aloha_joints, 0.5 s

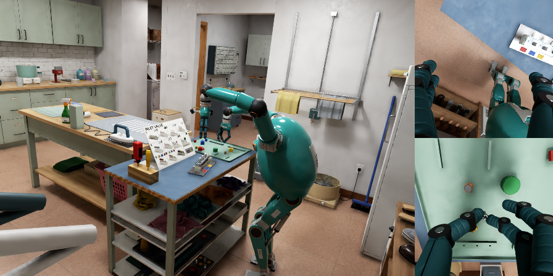R joints 99 72 -69 113 96 -88 72, 465 -202 925, 2 2 -100, 99 -14 1, 13, tips 0 -9 145, 12 34 147, -12 10 147. L joints 23 136 7 90 -45 95 -58, 398 425 1157, 0 0 -100, 35 -94 0, 126, tips 0 75 145, 12 -74 147, -12 -74 147. Torso joints 423. Base. Camera -165 1854 1597, 34 -89 -29, -93 -37 7
[0.402, 2.371, 0.117, 1.577, -0.784, 1.663, -1.014, 1.00, 0.000, 0.075, 0.145, 0.012, -0.074, 0.147, -0.012, -0.074, 0.147, 1.731, 1.259, -1.203, 1.972, 1.671, -1.528, 1.254, 0.11, 0.000, -0.009, 0.145, 0.012, 0.034, 0.147, -0.012, 0.010, 0.147, 0.423, 0.000, 0.000, 0.000]

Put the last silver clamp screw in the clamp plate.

[0.396, 2.370, 0.118, 1.578, -0.783, 1.659, -1.014, 1.00, 0.000, 0.075, 0.145, 0.012, -0.074, 0.147, -0.012, -0.074, 0.147, 1.867, 0.879, -1.219, 1.801, 1.653, -1.563, 1.390, 0.00, 0.000, -0.005, 0.144, 0.012, 0.033, 0.147, -0.012, 0.003, 0.144, 0.424, 0.000, 0.000, 0.000]
